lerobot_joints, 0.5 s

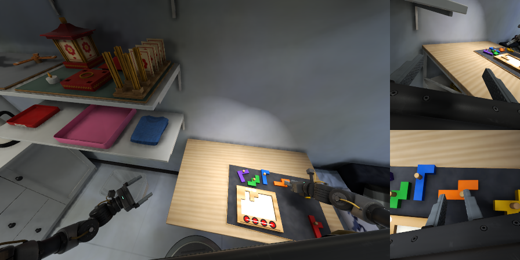R joints -8 65 -35 80 -8 -9 -107, 403 -600 94, 59 -2 -81, -4 -100 -1, 32. L joints 15 47 -75 77 26 38 -137, 440 232 159, 58 -81 -7, -81 -58 -3, 110. Torso joints 944. Base. Camera 130 -8 881, 69 -7 -72, -10 -100 0
{"right_j1.pos": -7.8, "right_j2.pos": 65.1, "right_j3.pos": -34.9, "right_j4.pos": 80.0, "right_j5.pos": -7.9, "right_j6.pos": -8.9, "right_j7.pos": -107.2, "right_grip.pos": 29, "left_j1.pos": 14.8, "left_j2.pos": 46.8, "left_j3.pos": -75.2, "left_j4.pos": 77.5, "left_j5.pos": 25.6, "left_j6.pos": 37.8, "left_j7.pos": -136.6, "left_grip.pos": 100, "t1.pos": 944.0, "forward.pos": 0.0, "left.pos": 0.0, "turn_left.pos": 0.0}

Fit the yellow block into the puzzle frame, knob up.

{"right_j1.pos": -11.1, "right_j2.pos": 66.7, "right_j3.pos": -31.1, "right_j4.pos": 70.2, "right_j5.pos": -11.0, "right_j6.pos": -9.6, "right_j7.pos": -91.2, "right_grip.pos": 29, "left_j1.pos": 14.9, "left_j2.pos": 46.8, "left_j3.pos": -75.2, "left_j4.pos": 77.4, "left_j5.pos": 25.6, "left_j6.pos": 37.9, "left_j7.pos": -136.6, "left_grip.pos": 100, "t1.pos": 944.0, "forward.pos": 0.0, "left.pos": 0.0, "turn_left.pos": 0.0}
